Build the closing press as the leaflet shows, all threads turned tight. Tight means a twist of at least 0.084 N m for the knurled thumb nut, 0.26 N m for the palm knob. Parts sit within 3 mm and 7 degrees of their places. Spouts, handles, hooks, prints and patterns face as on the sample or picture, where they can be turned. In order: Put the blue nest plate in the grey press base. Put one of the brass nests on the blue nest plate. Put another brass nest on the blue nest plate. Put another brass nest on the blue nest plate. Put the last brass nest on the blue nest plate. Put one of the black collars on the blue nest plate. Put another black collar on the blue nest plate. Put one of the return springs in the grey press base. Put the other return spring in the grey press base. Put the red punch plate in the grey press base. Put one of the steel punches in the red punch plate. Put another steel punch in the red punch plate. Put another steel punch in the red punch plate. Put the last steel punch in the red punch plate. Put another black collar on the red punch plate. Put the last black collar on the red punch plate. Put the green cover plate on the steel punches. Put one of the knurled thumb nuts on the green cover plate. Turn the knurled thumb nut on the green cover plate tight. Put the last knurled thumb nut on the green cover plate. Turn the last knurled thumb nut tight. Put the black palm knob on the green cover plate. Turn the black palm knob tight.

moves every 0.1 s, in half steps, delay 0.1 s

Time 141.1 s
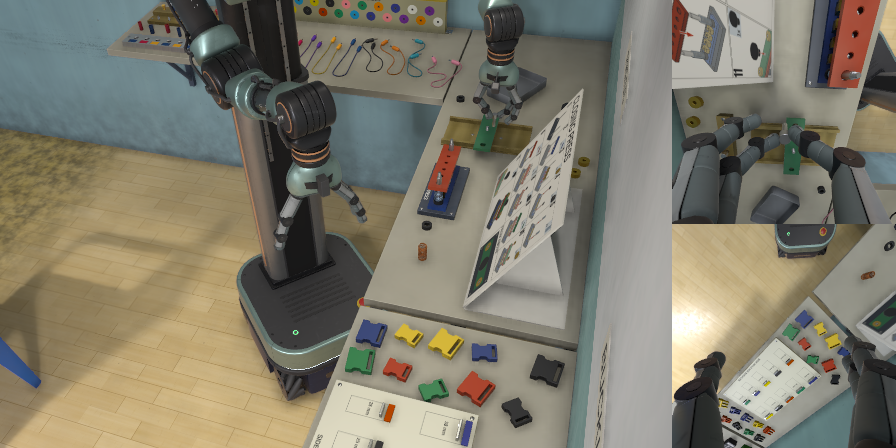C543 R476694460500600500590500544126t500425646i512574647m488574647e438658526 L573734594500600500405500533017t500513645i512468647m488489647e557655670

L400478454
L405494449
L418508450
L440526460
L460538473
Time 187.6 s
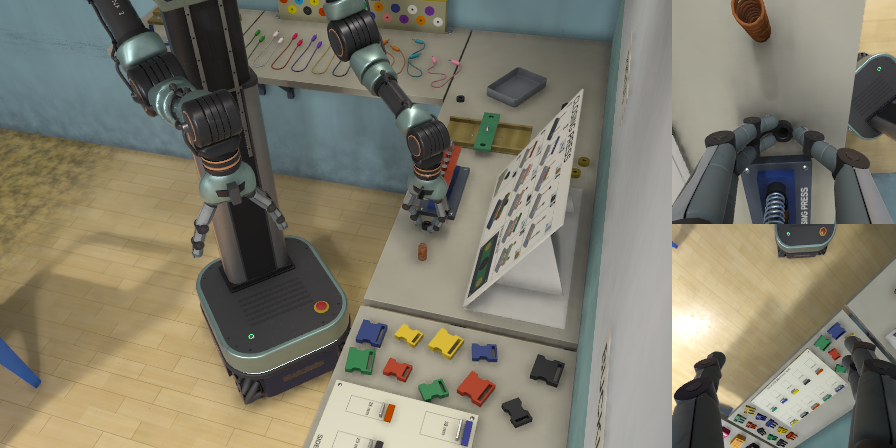C543 R442694459500600500590500544126t500425646i512574647m488574647e404658525 L530770541500600500410500543016t500518646i512486647m488484648e493682606

L498500503t500489495i500507496m500508496
L498496503t500484494i500509496m500511496
L499486502
L499472502t500487495
L501446503500498500500m500511496
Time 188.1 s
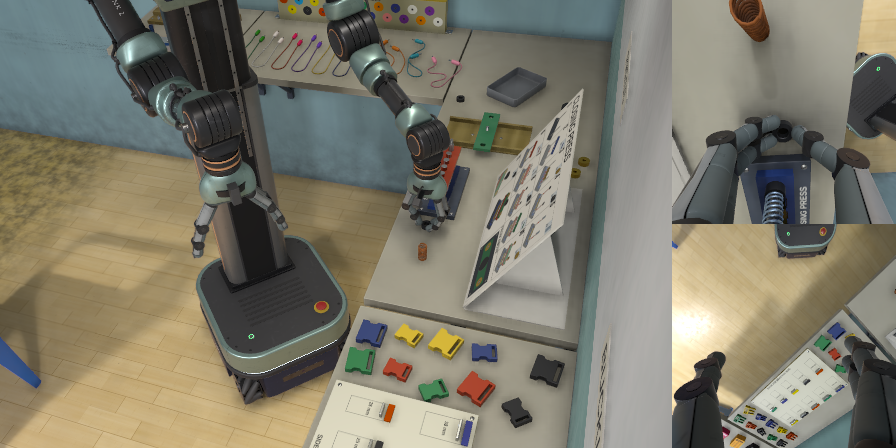C543 R442694458500600500590500544126t500425646i512574647m488574647e404658525 L530770541500600500410500543013t500517645i512488646m488485647e493683606

L502422505500496500500
L504406514500496500500
L509398525500496500500
L515404543500496500500
L523416561502494501500
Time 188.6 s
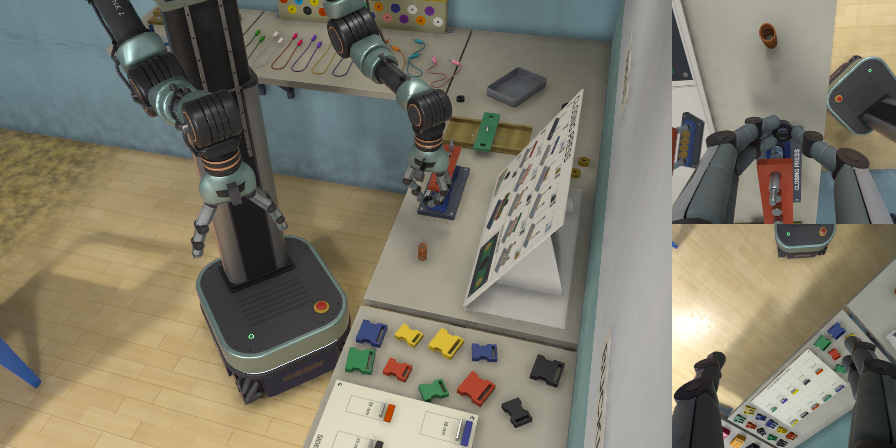C543 R442694458500600500590500544126t500425646i512574647m488574647e404658525 L531750544500600499408500540013t500517645i512488646m488485647e493684614

L532434579502494501500
L536450588
L539464599500496500500
L539476599500494500500
L536488596
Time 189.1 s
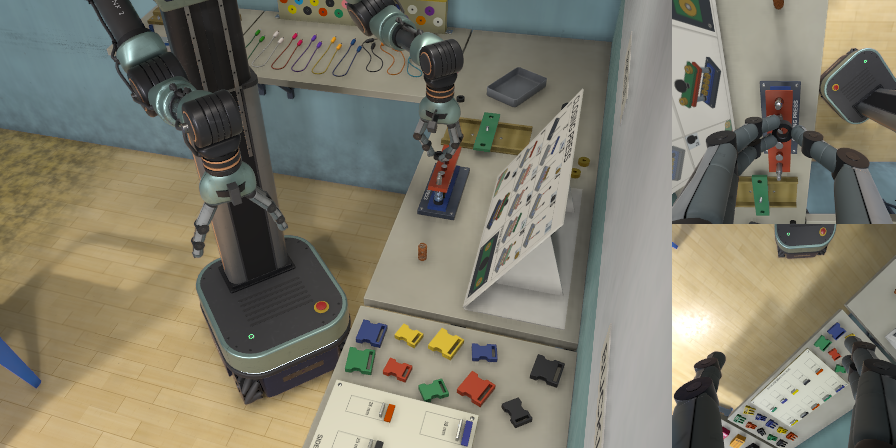C543 R442694459500600500590500544126t500425646i512574647m488574647e404658525 L539734563500600500407500536013t500517645i512488646m488485647e507680637

L534494587502496501500
L527498572502496501500
L522502556
L514506537500498500500
L506506522
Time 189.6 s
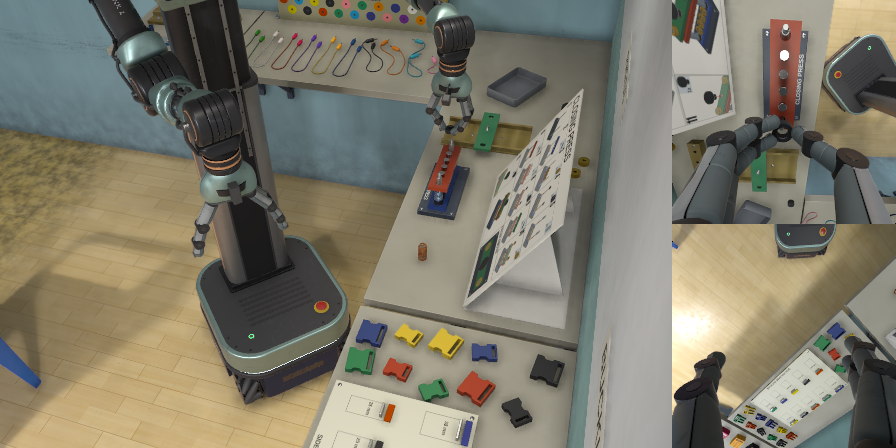C543 R442694459500600500590500544126t500425646i512574647m488574647e404658525 L548733584500600500406500533013t500517645i512488646m488485647e522663659

L501502510
hold
hold
L497498501
hold
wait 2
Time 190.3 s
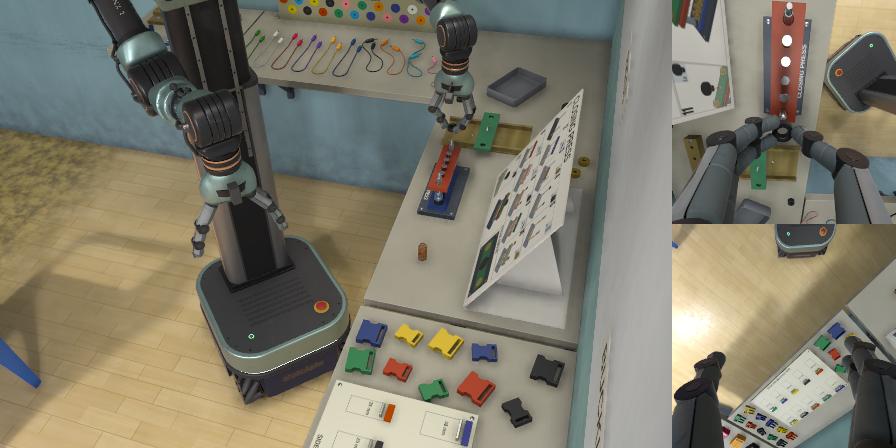C543 R442694459500600500590500544126t500425646i512574647m488574647e404658525 L549734587500600500405500533013t500517645i512488646m488485647e523661661

hold
L496506503
L495516504
L495524504
L498528503
L499528502
L497528501
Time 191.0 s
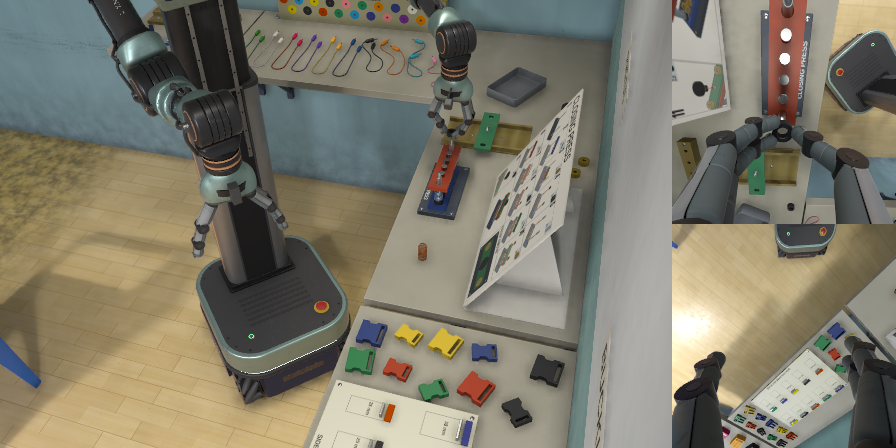C543 R442694459500600500590500544126t500425646i512574647m488574647e404658525 L549739587500600500405500533013t500517645i512488646m488485647e520664660

L497532501
L497538501
L497532501498500499500
L497522501
hold
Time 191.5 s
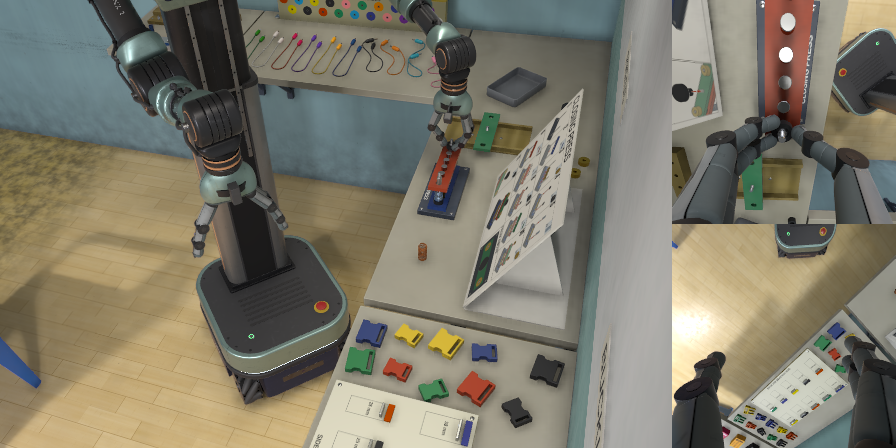C543 R442694459500600500590500544126t500425646i512574647m488574647e404658525 L549748587500600500405500533013t500517645i512487646m488485647e515670657

hold
L496498503
hold
Lt500491497i500507498m500509497
L497498501t500497499i500502499m500503499
L497496501t500501500i500499500m500499500
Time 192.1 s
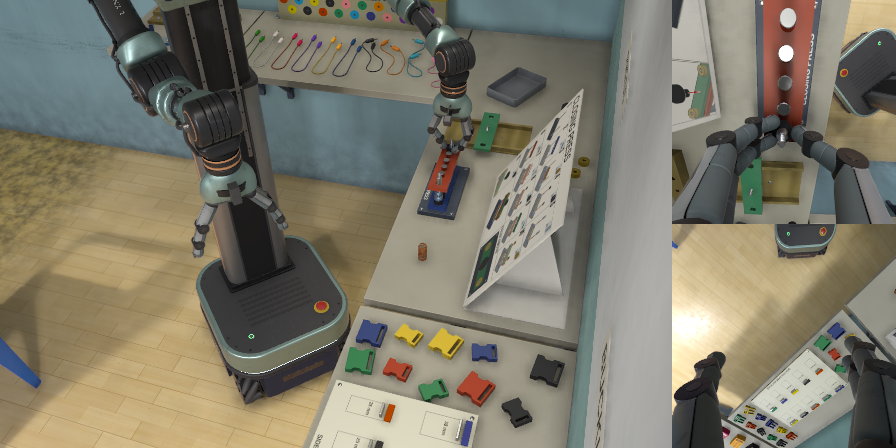C543 R442694459500600500590500544126t500425646i512574647m488574647e404658525 L549750587500600500405500533013t500517645i512487647m488485647e514670657

Lt500502500i500498500m500498500
L497494501t500503500i500497500m500497500
L497484501t500504500i500496500m500496500
L499474506t500512500i500485499m500487499
L506476535t500510500i500485499m500487499
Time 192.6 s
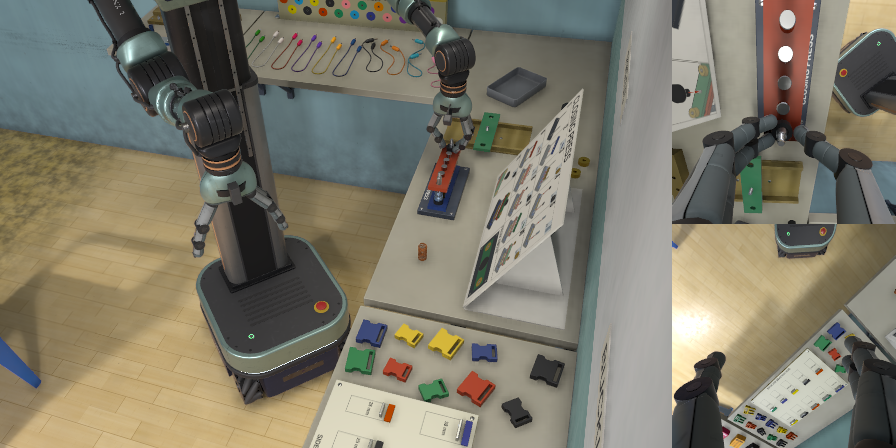C543 R442694459500600500590500544126t500425646i512574647m488574647e404658525 L549748587500600500405500532020t500520645i512484647m488482647e515670657

L512488569t500508500i500489500m500491500
L517508594m500496500
L518524604
L520532609
L521532607
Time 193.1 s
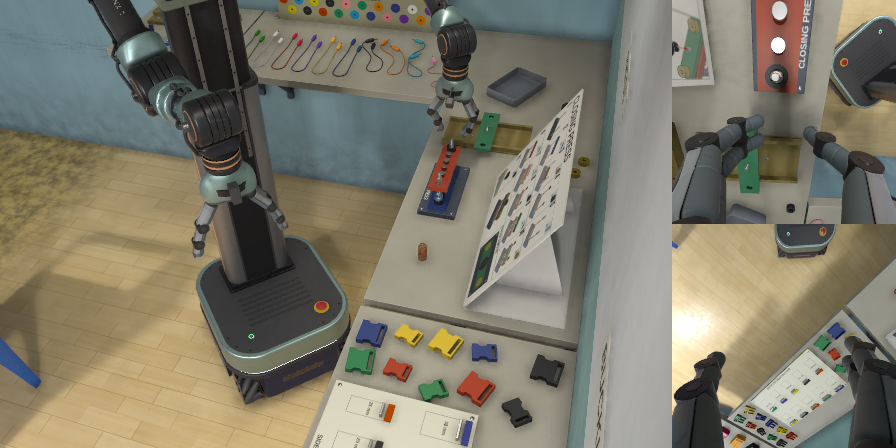C543 R442694459500600500590500544126t500425646i512574647m488574647e404658525 L552748605500600500405500533043t500530646i512470647m488470647e524653670

L520530609
L520528609
L520526612
L519524614
L519520614
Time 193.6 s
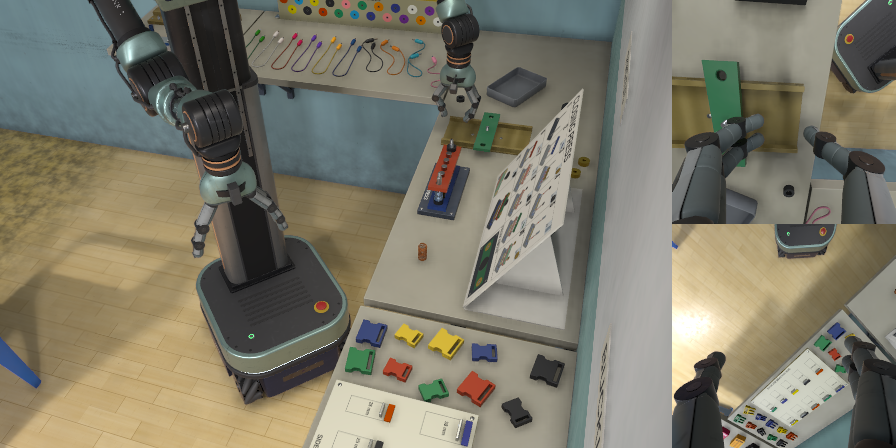C543 R442694459500600500590500544126t500425646i512574647m488574647e404658525 L558757633500600499405500533043t500530646i512470647m488470647e528639677

L520518609
L519516606
L517512601
L515508588
L510506569
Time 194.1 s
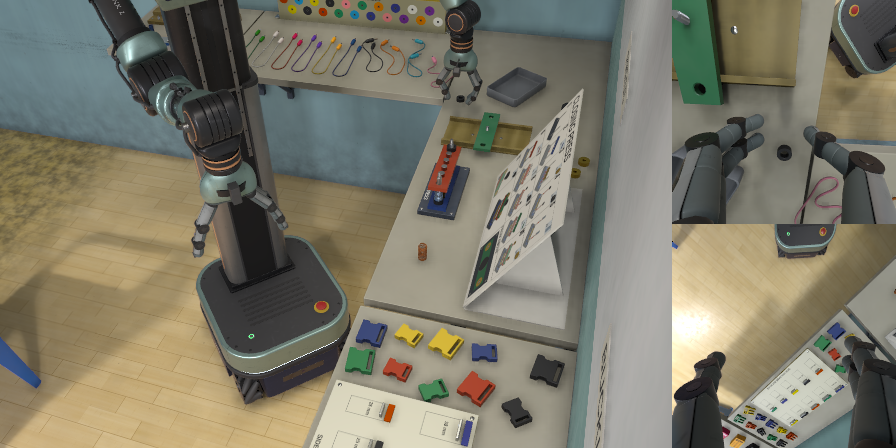C543 R442694459500600500590500544126t500425646i512574647m488574647e404658525 L564762661500600499405500532043t500530646i512470647m488470647e526636681

L504506546
L503506527
hold
L498500503
hold
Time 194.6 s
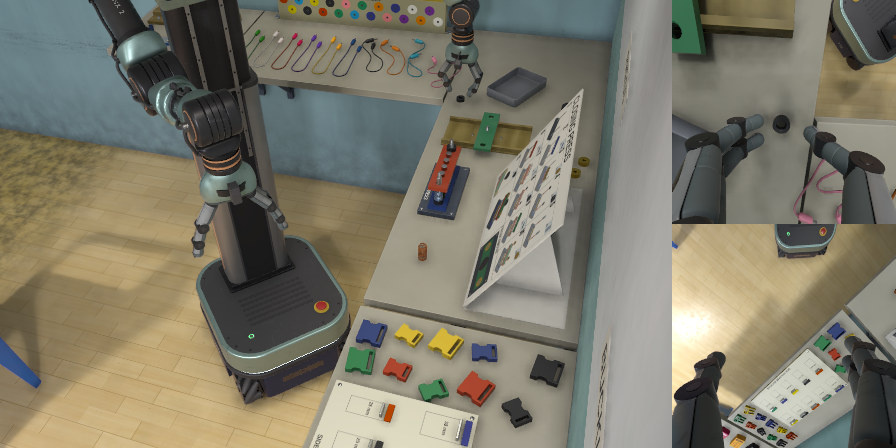C543 R442694459500600500590500544126t500425646i512574647m488574647e404658525 L566764672500600499405500532043t500530646i512470647m488470647e523639682

hold
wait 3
L499504502t500495500i500505500m500505500
L501512503
L501520503t500495500i500505500m500505500
L498526503t500495500i500505500m500505500
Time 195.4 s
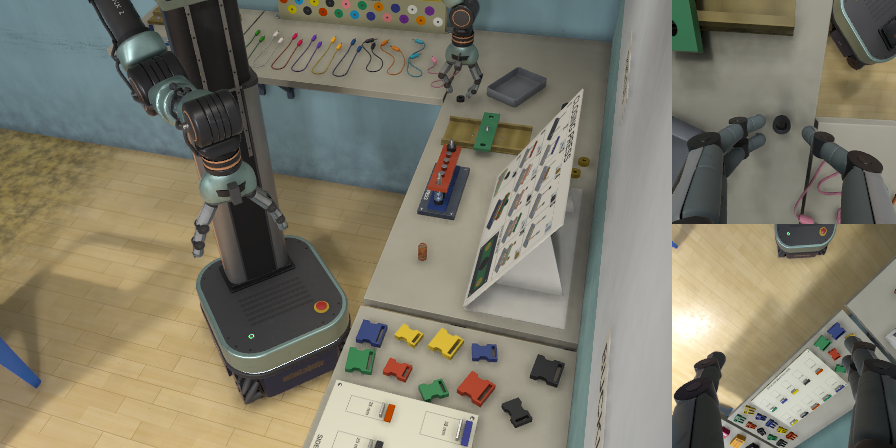C543 R442694459500600500590500544126t500425646i512574647m488574647e404658525 L566766672500600500405500533037t500527645i512473647m488473647e522641681

L497522501t500495500i500505500m500505500
L497514501t500495500i500505500m500505500
L497504501t500495500i500505500m500505500
L497500501t500495500i500505500m500505500
Lt500495500i500505500m500505500
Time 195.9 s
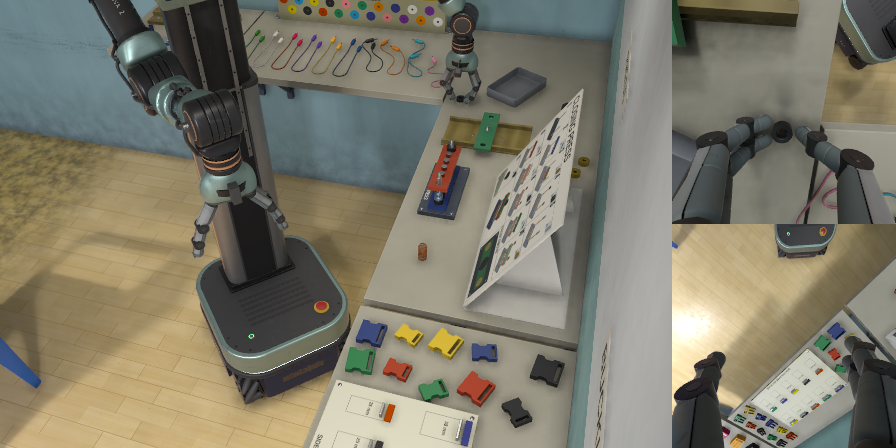C543 R442694459500600500590500544126t500425646i512574647m488574647e404658525 L567770673500600500405500532023t500520645i512480647m488480647e520648679

Lt500495500i500505500m500505500
Lt500500499i500505500m500501500
Lt500501500i500505500
Li500506500
L497496501i500506500
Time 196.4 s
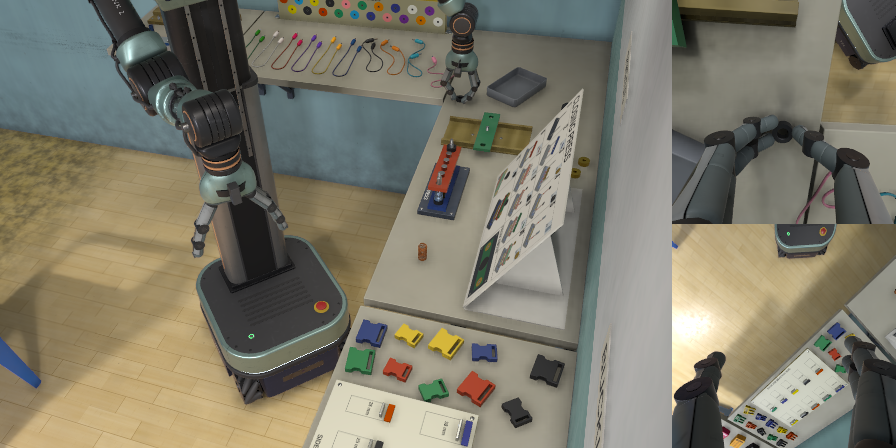C543 R442694459500600500590500544126t500425646i512574647m488574647e404658525 L566770673500600500405500533017t500518646i512486647m488482647e519648679

L499486502t500496499i500502499m500503499
L501474494t500491497i500504498m500507498
L508462470m500506498
L511456442t500493498i500504498
L513456418t500493497i500505497m500506498
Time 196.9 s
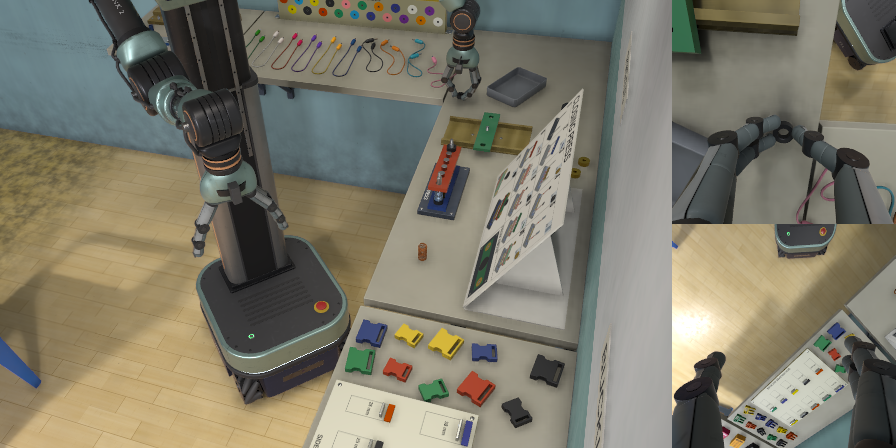C543 R442694459500600500590500544126t500425646i512574647m488574647e404658525 L567766670500600500405500532014t500517645i512488647m488484647e522642681

L512458404t500491497i500506497m500507498
L509460397t500491496
L506462394t500490497i500507498m500508498
L500466397t500490496m500508497
L495466397m500509497
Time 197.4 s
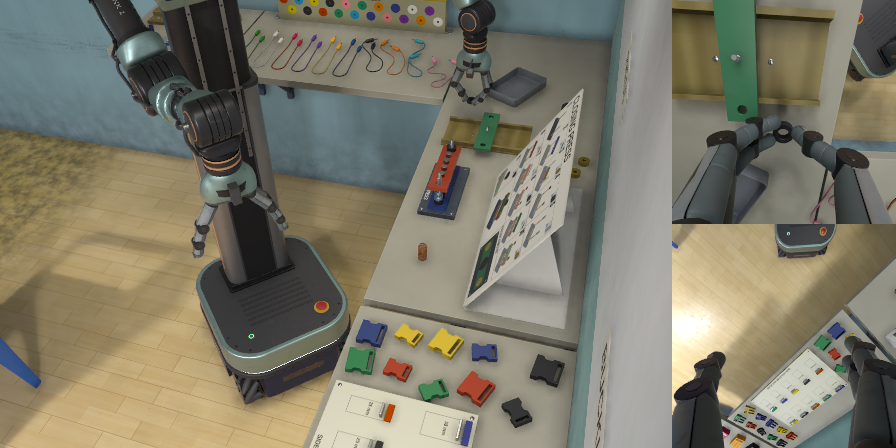C543 R442694458500600500590500544126t500425646i512574647m488574647e404658525 L570756646500600500405500533013t500517645i512488646m488483647e531635676

L489466396i500508497
L486468394
L482470396t500490496
L478470394
L472470398t500489496m500510497
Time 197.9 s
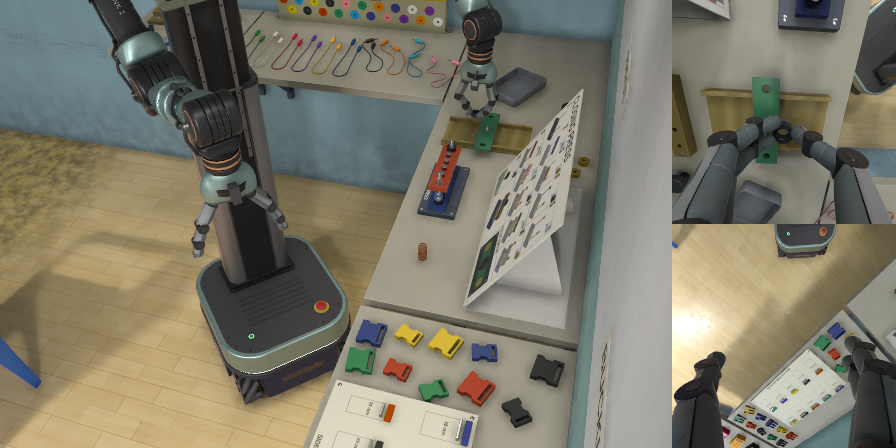C543 R442694459500600500590500544126t500425646i512574647m488574647e404658525 L568748618500600500405500533013t500516645i512488647m488484647e532641671

L469472398
L465472398i500509497
L459472400m500510496
L455474404t500488495
L452474405i500509496m500511496
